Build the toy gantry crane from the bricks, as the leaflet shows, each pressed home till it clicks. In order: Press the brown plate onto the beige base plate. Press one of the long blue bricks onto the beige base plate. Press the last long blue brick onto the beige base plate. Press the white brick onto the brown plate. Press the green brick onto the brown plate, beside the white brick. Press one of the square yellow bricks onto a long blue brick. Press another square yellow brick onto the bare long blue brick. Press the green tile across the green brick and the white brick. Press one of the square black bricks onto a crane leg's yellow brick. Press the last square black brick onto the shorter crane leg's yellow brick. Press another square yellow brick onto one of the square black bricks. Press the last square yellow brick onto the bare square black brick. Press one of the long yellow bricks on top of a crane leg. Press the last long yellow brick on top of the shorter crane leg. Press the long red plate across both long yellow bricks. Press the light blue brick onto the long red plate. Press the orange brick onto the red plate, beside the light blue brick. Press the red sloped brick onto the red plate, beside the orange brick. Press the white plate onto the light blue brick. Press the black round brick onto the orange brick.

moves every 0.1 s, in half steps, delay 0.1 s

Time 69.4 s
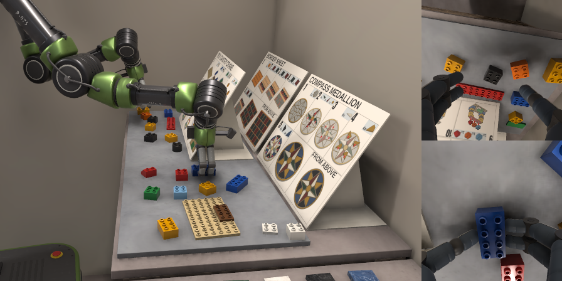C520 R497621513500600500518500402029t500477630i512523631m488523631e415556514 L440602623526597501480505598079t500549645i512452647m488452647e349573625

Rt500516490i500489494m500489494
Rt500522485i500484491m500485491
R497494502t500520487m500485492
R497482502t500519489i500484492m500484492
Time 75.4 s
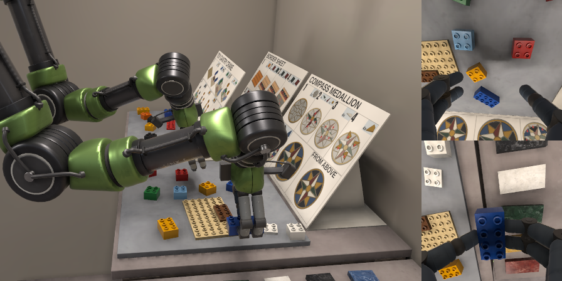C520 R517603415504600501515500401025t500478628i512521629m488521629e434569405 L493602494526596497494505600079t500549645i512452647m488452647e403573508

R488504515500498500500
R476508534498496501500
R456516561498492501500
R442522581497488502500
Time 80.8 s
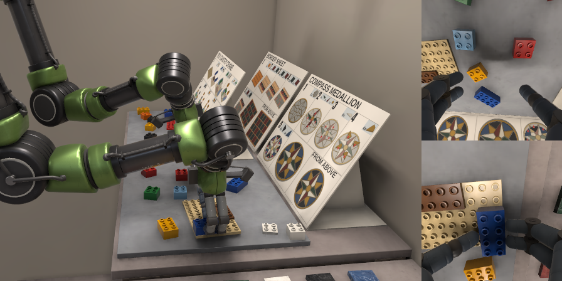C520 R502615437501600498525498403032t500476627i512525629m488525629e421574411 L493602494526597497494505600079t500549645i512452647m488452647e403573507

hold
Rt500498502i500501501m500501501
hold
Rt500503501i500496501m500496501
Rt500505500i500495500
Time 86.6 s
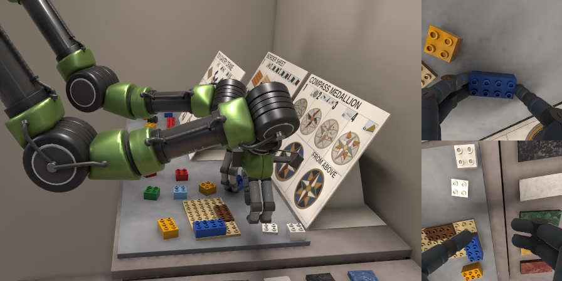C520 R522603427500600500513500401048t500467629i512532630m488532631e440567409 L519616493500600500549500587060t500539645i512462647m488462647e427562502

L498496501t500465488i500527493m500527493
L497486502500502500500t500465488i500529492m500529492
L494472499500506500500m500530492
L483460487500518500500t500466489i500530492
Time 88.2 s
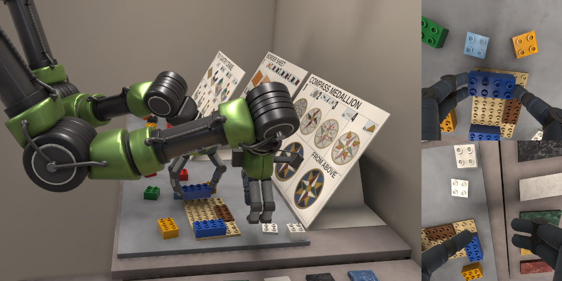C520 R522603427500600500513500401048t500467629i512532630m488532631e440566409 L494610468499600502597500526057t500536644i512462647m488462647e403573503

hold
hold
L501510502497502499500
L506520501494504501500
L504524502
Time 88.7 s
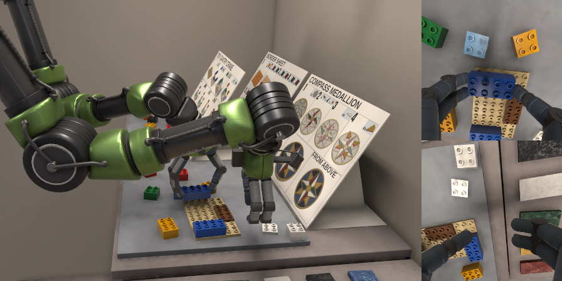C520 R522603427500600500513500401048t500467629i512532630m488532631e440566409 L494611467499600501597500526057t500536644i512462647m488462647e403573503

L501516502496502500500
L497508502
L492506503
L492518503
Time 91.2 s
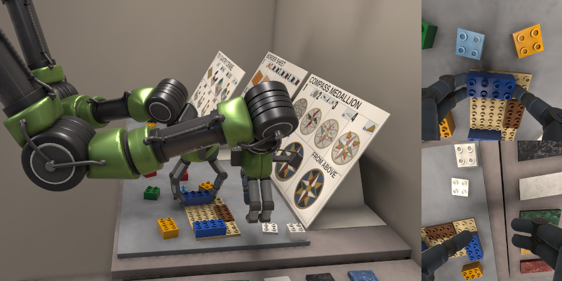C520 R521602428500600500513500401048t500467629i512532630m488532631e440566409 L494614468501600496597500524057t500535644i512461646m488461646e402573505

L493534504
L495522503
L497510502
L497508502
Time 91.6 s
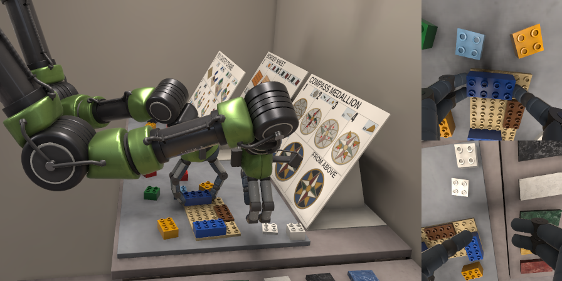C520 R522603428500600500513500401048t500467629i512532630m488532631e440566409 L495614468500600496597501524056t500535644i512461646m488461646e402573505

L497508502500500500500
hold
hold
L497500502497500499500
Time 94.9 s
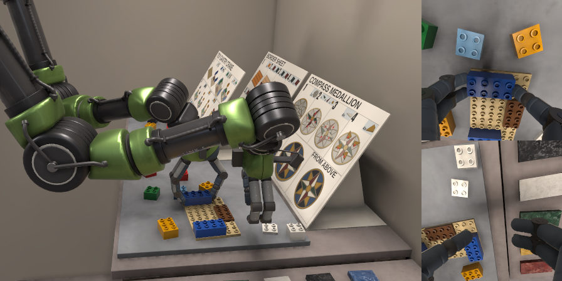C520 R522603427500600500513500401048t500467629i512532630m488532631e440566409 L495614468501600496597500524057t500535644i512461646m488461646e401573505

L492534503
L493536504
L493536504
L493534504
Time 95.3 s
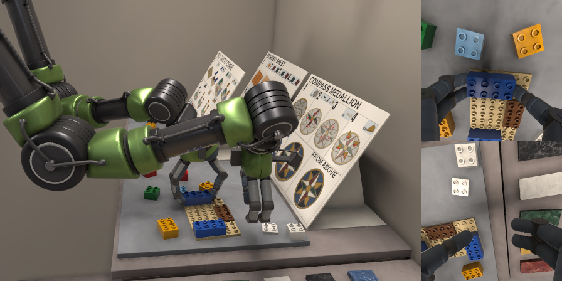C520 R521603428500600500513500401048t500467629i512532630m488532631e440566409 L495615468501600495597500524056t500535644i512461645m488461646e401573505

L495522503
L497510502
L497508502
hold
L497510502500500500500
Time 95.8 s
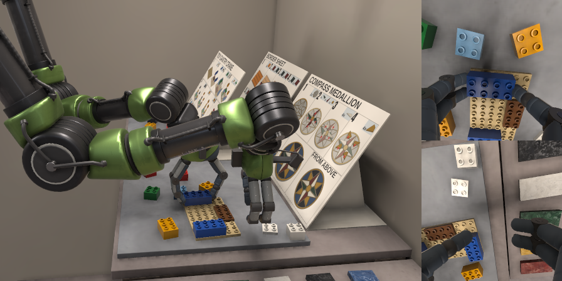C520 R522603427500600500513500401048t500467629i512532630m488532631e440566409 L495614468500600496597501524057t500535644i512461646m488461646e402573505

hold
hold
L497502502499500498500
L497494502497500499500
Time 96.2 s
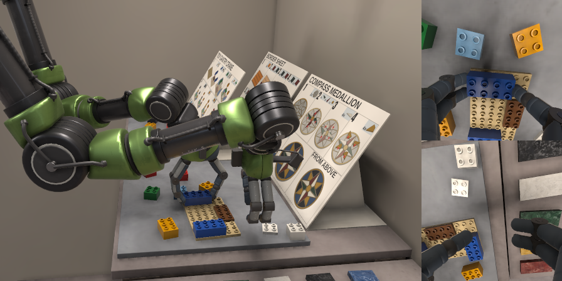C520 R522603427500600500513500401048t500467629i512532630m488532631e440566409 L495614468500600496597501524057t500535644i512461646m488461646e402573505

L497494502
hold
L496496500499500498500
hold
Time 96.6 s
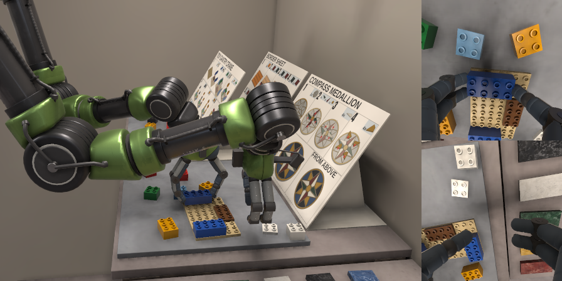C520 R522603427500600500513500401048t500467629i512532630m488532631e440567409 L495614468501600494597501524057t500535644i512461646m488461646e401573505

hold
L500504500503500501500
L500508500506500501500
L498508501
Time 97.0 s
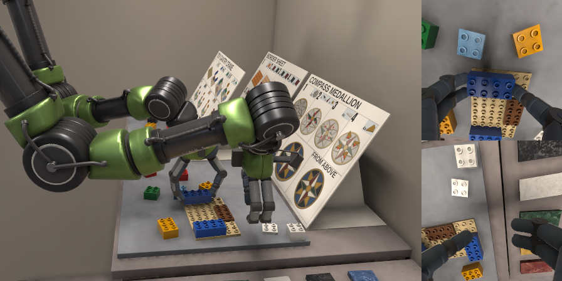C520 R522603427500600500513500401048t500467629i512532630m488532631e440566409 L494614468501600495597500524057t500535644i512461646m488461646e401573505

L494506501
L492518503
L492530503
L493536504
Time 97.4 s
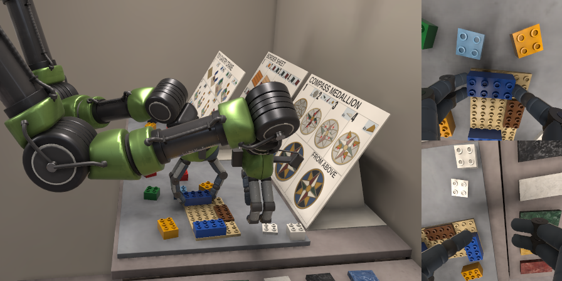C520 R522603427500600500513500401048t500467629i512532630m488532631e440566409 L494614468501600497597500524057t500535644i512461646m488461646e401573505

L493536504
L493536504
L493534504
L495522503
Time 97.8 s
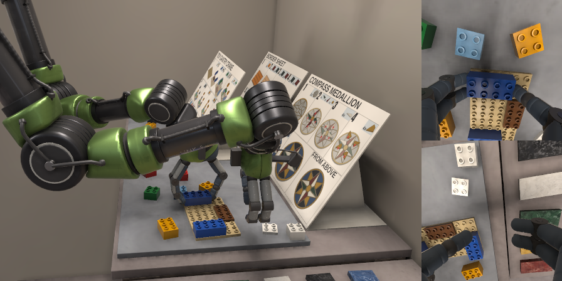C520 R521603427500600500513500401048t500467629i512532630m488532631e440566409 L494615468501600496597500524056t500535644i512461645m488461646e402573505

L497510502
L497508502
hold
hold
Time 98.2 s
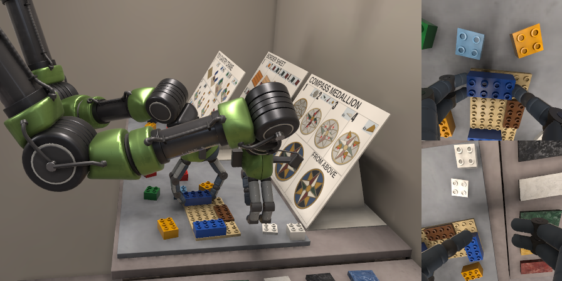C520 R522603427500600500513500401048t500467629i512532630m488532631e440566409 L495614468500600496597500524057t500535644i512461646m488461646e402573505

hold
hold
L495506503497500499500
L495502503
L495504503
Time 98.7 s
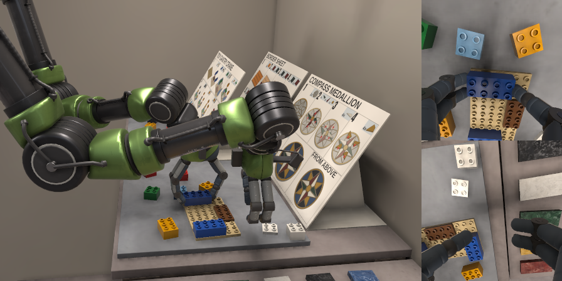C520 R522603427500600500513500401048t500467629i512532630m488532631e440566409 L495614468501600496597500524057t500535644i512461646m488461646e401573505

L495508503
L495518503
L495530503
L493534504
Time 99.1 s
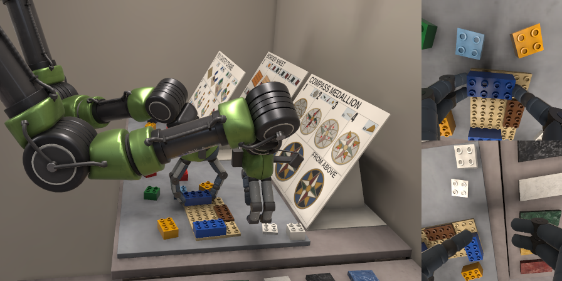C520 R522603427500600500513500401048t500467629i512532630m488532631e440566409 L495614468501600495597500524057t500535644i512461646m488461646e401573505

L493536504
L493536504
L493534504
L495522503
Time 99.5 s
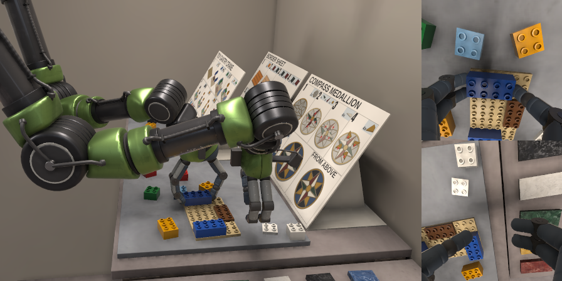C520 R521603428500600500513500401048t500467629i512532630m488532631e440566409 L495615468502600495597500524056t500535644i512461645m488461646e401573505

L497510502
L497508502
hold
hold
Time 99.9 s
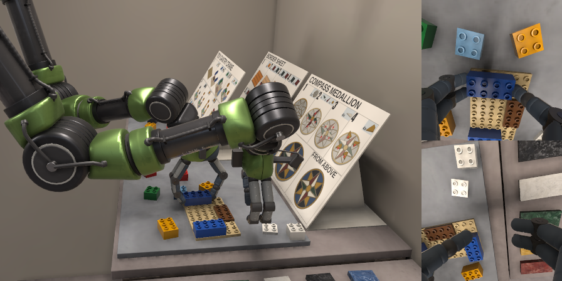C520 R522603427500600500513500401048t500467629i512532630m488532631e440566409 L495614468501600495597500524057t500535644i512461646m488461646e401573505

hold
hold
L497502502499500498500
L497496502497500499500
L497496502
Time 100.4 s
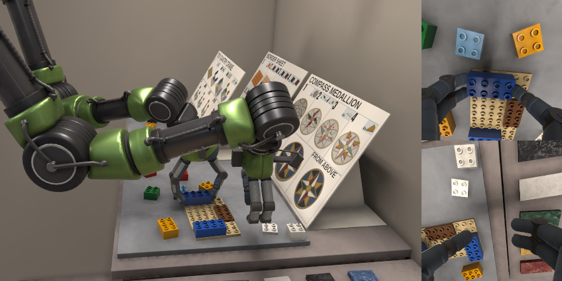C520 R522603427500600500513500401048t500467629i512532630m488532631e440566409 L494614468501600495597500524057t500535644i512461646m488461646e401573505

L497496502
L497496502499500498500
hold
hold
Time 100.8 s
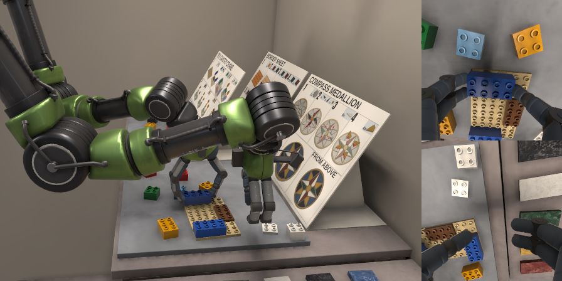C520 R522603427500600500513500401048t500467629i512532630m488532631e440567409 L494614468501600494597500524057t500535644i512461646m488461646e401574506

L498502501503500501500
L497506499504500502500
L497506499
L497506499
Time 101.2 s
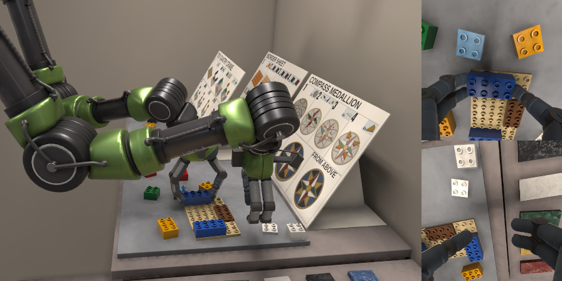C520 R522603427500600500513500401048t500467629i512532630m488532631e440566409 L494614468501600495597500524057t500535644i512461646m488461646e401573505

L496518500
L494530501
L495532503
L495532503
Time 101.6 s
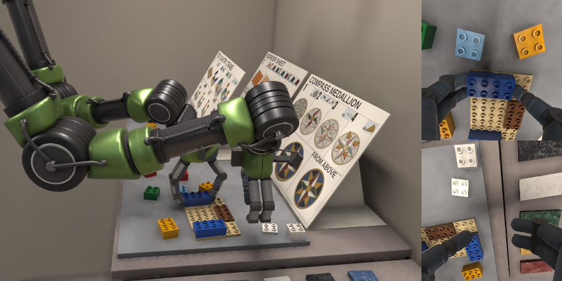C520 R522603428500600500513500401048t500467629i512532630m488532631e440566409 L494615468501600496597500524057t500535644i512461646m488461646e401573505

L495530503501500502500
L494526501
L497514502
L498504501
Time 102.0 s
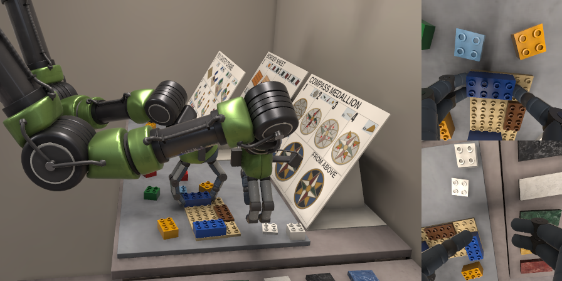C520 R522603428500600500513500401048t500467629i512532630m488532631e440566409 L494616468501600496597500524057t500535644i512461646m488461646e401573505

L498502501
hold
L496502500
hold
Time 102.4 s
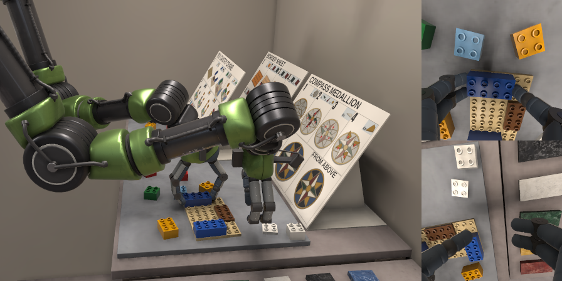C520 R522603427500600500513500401048t500467629i512532630m488532631e440566409 L495615468500600496597501524057t500535644i512461646m488461646e401573505

hold
R514502508 Lt500474493i500522496m500523496
R534506516 L497500502t500491498i500508499m500508499
R561510530500502500500 L498498501t500501500i500499500m500499500
R585514541500504500500 L498494501t500502500i500498500m500498500
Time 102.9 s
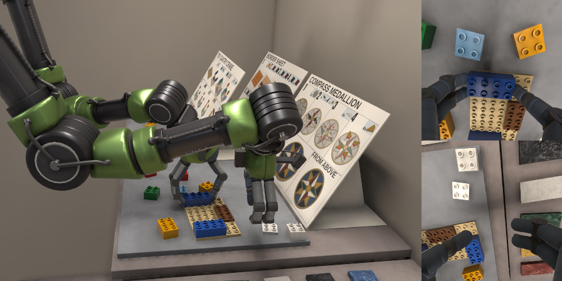C520 R524603428500600500513500401048t500467629i512532630m488532631e442565409 L494615468501600496597500524057t500536644i512461646m488461646e401573505

R597522545 L498480501t500503500i500497500m500497500
R595530547499504498500 L498462504499496498500t500503500i500496500m500496500
R572536535 L497444518498482497500t500507501i500495500m500495500
R544534522501502497500 L497434540496464493500i500497500m500498500
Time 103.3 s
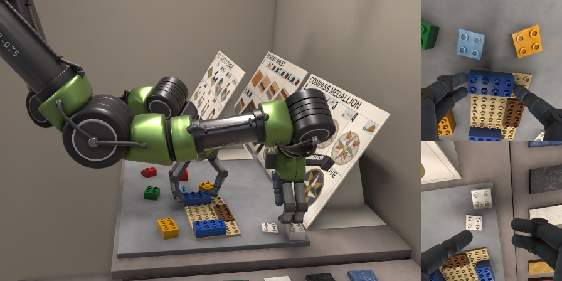C520 R540607435499600500511500401048t500467629i512532630m488532631e456555412 L494612468501600496597500524064t500539644i512458646m488458646e401573505

R518524510 L496430573493444493500i500499500
L495430602494430490500
R499502503 L497430623493422488500
L497432631496418486500
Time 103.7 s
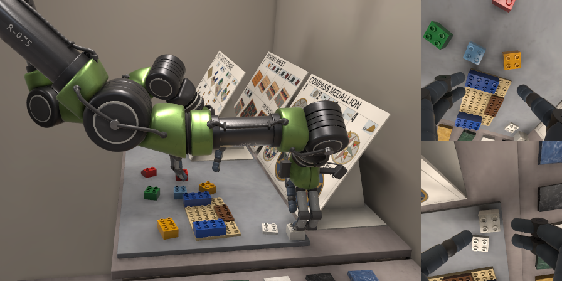C520 R546612438499600500510500401048t500467629i512532630m488532631e462550414 L494601478507600493586498551072t500545645i512455646m488455646e401574507

L498432636498416485500
L498434636500416486500
L498432636502416485500
L497434631503416486500
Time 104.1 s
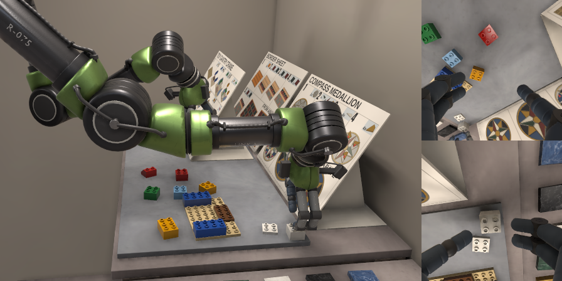C520 R546612438500600500510500401048t500467629i512532630m488532631e462550414 L495589502518598496551494586072t500545645i512455646m488455646e401574510

L498438621506422487500
L499446604505432490500
L499460578506450491500
L499472555504466495500
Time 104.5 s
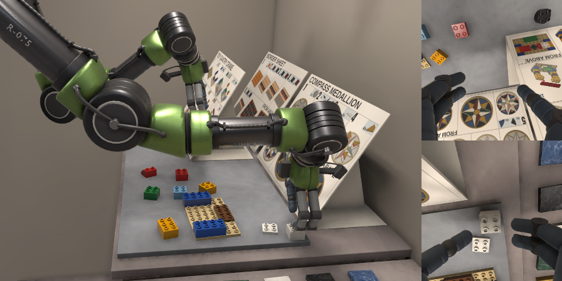C520 R546612438500600500510500401048t500467629i512532630m488532631e462550414 L495578523526596508505490599072t500545645i512455646m488455646e408572512

R497498499 L497484530503482498500
hold
hold
hold
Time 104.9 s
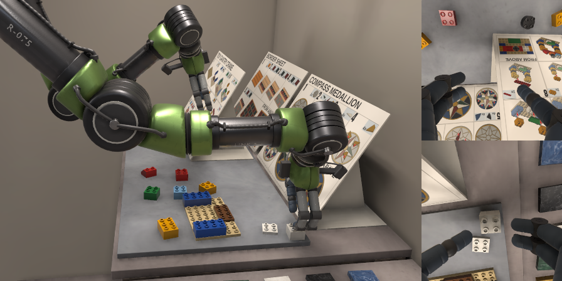C520 R546612438500600500510500401048t500467629i512532630m488532631e462550414 L496574530526596514490488599072t500545645i512455646m488455646e411571513

hold
R498520504t500505500i500495500m500495500
R498540504
R498548504t500505500i500495500m500495500
R498536501t500505500i500495500m500495500
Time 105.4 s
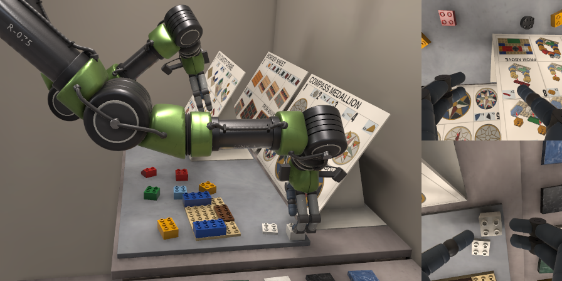C520 R546616439500600500510500401042t500470630i512529630m488529631e462550414 L495574530526596514490488599072t500545645i512455646m488455646e411571513

R498520501t500505500i500495500m500495500
Rt500505500i500495500m500495500
Rt500505500i500495500m500495500
Rt500502500i500495500m500495500
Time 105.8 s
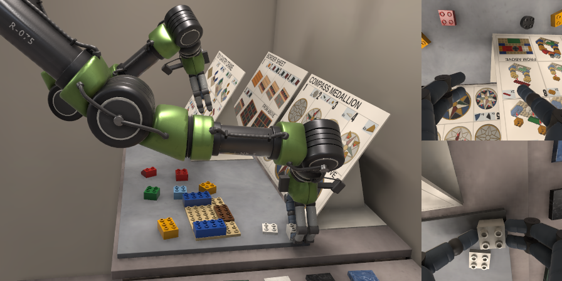C520 R547621439500600500510500401031t500476630i512524630m488524630e463549414 L496574530526596514490488599072t500545645i512455646m488455646e411571513

Rt500504498i500498499m500498499
Rt500512493i500492496m500492496
Rt500520487i500486493m500487493
R496496500t500521486i500484492m500484492 Lt500495500i500505500m500505500
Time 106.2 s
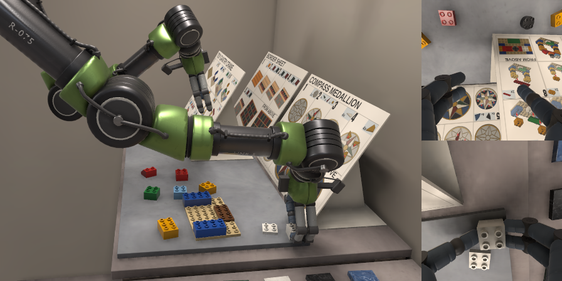C520 R547621439500600500510500401026t500478628i512522630m488522630e463549414 L496574530526596514490488599072t500545645i512455646m488455646e411571513

R496484500500498500500t500520488i500483492 Lt500488500i500513500m500512500
R492468503t500518489m500483492 Lt500498500i500501500m500501500
R474454514500496500500t500518490 Lt500490499i500508500m500507500
R444452528500494500500 Lt500497500i500503500m500503500
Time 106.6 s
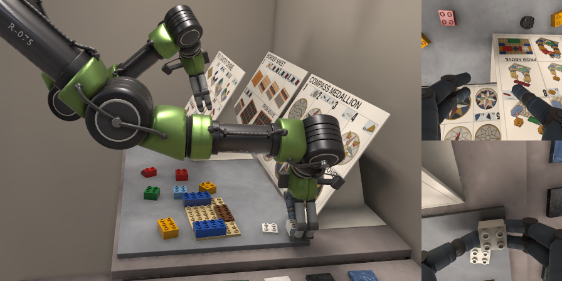C520 R546618439500600500511500401025t500480627i512522630m488522630e463550414 L496574530526596514490488599060t500538645i512462646m488462646e411571513

R410460545500492500500 Lt500495500i500505500m500505500
R384472556500492500500 Lt500500501i500501500m500501500
R371480565500490500500 Lt500487498i500510499m500510499
R371486565498490501500 Lt500499500i500503500m500503500
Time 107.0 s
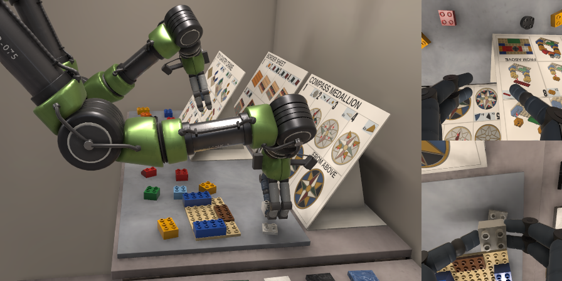C520 R531611447501600500516500401025t500480627i512522630m488522630e450560416 L495574530526596514490488599051t500534645i512465646m488465646e411571513

R383496559498490501500 Lt500491498i500507499m500507499
R400506548 Lt500505502i500498501m500498501
R430518535501494502500 Lt500504501
R456524520
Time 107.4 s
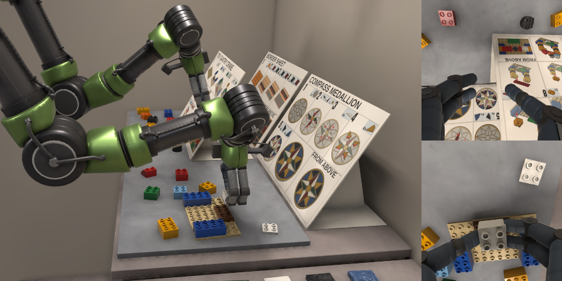C520 R512611457501600499521499402025t500480627i512522630m488522630e434569418 L495574531526596514490488599041t500529645i512470646m488470646e411571513

R480518510
R490510504
hold
hold
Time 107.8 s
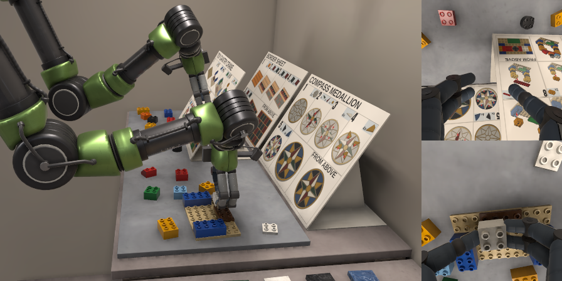C520 R508614459500600500522500402025t500480627i512522630m488522630e429571418 L496575530526596514490488599047t500533645i512469647m488468647e411571513

hold
R501508502492498498500t500517491i500483491m500483491
R505516504486496497500
R503518505
R502514503
